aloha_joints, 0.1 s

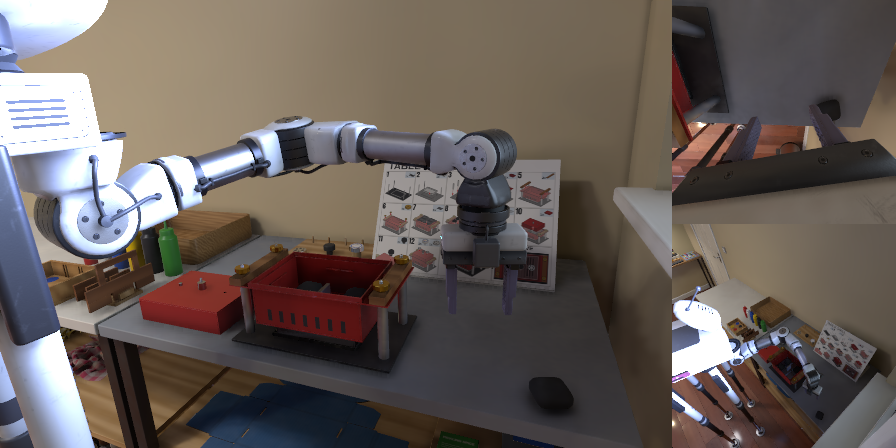R joints 2 100 93 93 80 87 54, 598 -408 119, 0 0 -100, 51 -86 0, 68. Torso joints 617. Base. Camera 34 -621 423, 73 63 -28, 64 -77 -6
[0.034, 1.737, 1.615, 1.628, 1.403, 1.520, 0.950, 0.62, 0.617, 0.000, 0.000, 0.000]

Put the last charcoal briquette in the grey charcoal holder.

[0.190, 1.698, 1.660, 1.454, 1.430, 1.500, 0.918, 0.62, 0.617, 0.000, 0.000, 0.000]
